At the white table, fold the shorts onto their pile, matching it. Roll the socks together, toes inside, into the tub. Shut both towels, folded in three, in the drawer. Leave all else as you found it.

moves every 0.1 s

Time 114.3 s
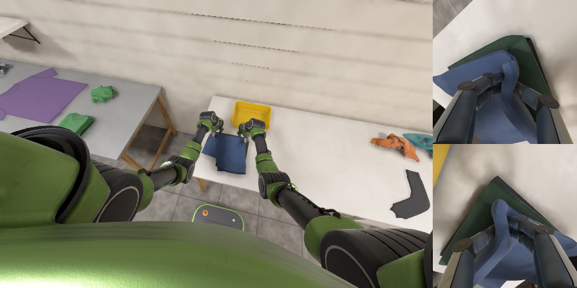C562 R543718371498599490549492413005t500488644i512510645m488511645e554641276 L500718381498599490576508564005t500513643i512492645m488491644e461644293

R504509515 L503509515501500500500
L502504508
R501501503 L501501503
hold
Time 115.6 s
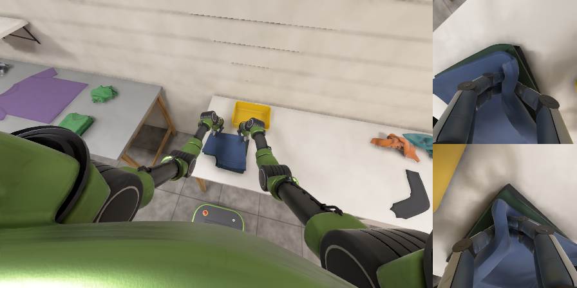C562 R544721376498600493549495413005t500488644i512510645m488511645e555637282 L501721386498600494576505564005t500514643i512492645m488491644e463641299

R500502502
hold
hold
hold
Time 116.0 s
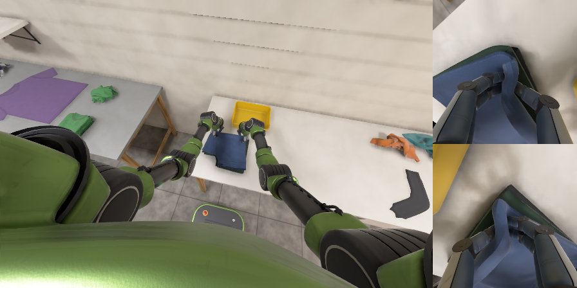C562 R544721377498600495549496413005t500488644i512510645m488511645e555637283 L501722387499600495576504565005t500514643i512492645m488491644e462641299

hold
R500499499500500500500 L500499500
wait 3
R500500499m500492497 L499500499m500506498
Rt500508497i500495498m500496498 Lt500493497i500505497m500502499
Rt500493501i500509501m500510501 Lt500507501i500490501m500489502
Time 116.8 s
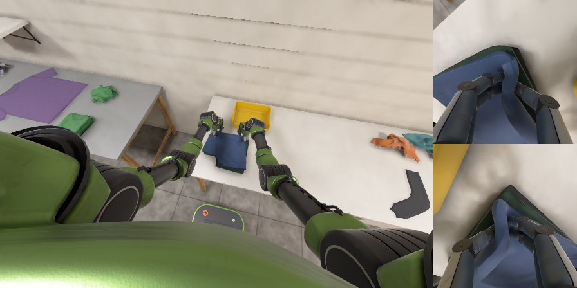C562 R544721377498600494549496413005t500488644i512510645m488511645e555637283 L501721387499600495576504565005t500514643i512492645m488491644e462641299

Rt500479502i500522502m500521502 Lt500520502i500476501m500477502
Rt500476501i500525501m500524501 Lt500522502i500475501m500475502
Rt500478500i500523500m500522500 Lt500519501i500478500m500476501
Rt500490500i500517499m500516500 Lt500508500i500489500m500482500
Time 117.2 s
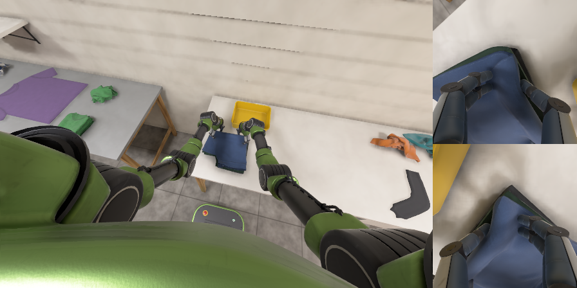C562 R544721377498600495549496413050t500465645i512533647m488532646e555637282 L500722387499600495576504565049t500534645i512468646m488469646e462641298

Rt500498500i500507500m500511500 Li500496500m500487500
Ri500499500m500507500 Lm500491500
Ri500496500 Lm500496500
Ri500496500m500501500 Lm500499500
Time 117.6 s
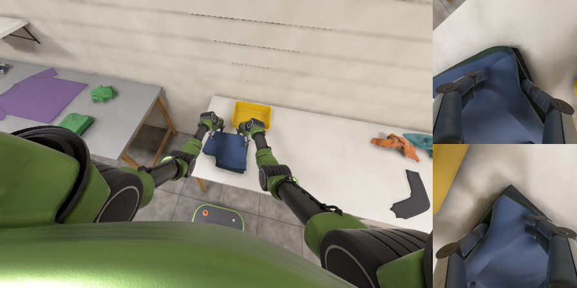C562 R544722377498600495549496413060t500463645i512537646m488543646e555637282 L500722387499600495576504565059t500537645i512464646m488457646e462641299

Rm500499500 Lm500501500
R500499499m500497500 Lm500503500
R499499501501500500500m500496500 L501499500501500500500m500504500
R499500504503500499500m500495500 L502500503502500500500m500505501
R498499506504500499500t500503500i500498500m500499500 L504499505503501500500m500505501
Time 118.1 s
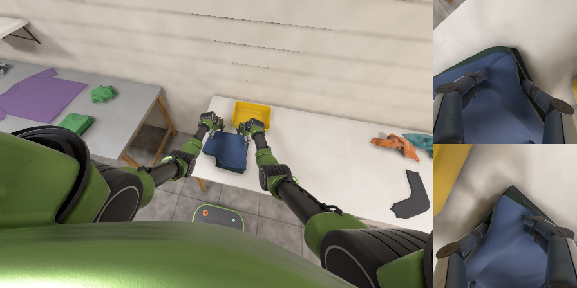C562 R544722378498600496549497413057t500463645i512536646m488539646e554637282 L501722387499600496576503565058t500537645i512465646m488460646e462641299

R498499507504500498500t500508499i500494500m500496500 L504498506504501499500m500505501
R498497507504500499500t500499500i500500501 L504497506504500499500m500505500
R499497507503500499500t500497500i500501500 L504496505m500505500
R500495505m500496501 L504495505m500505500
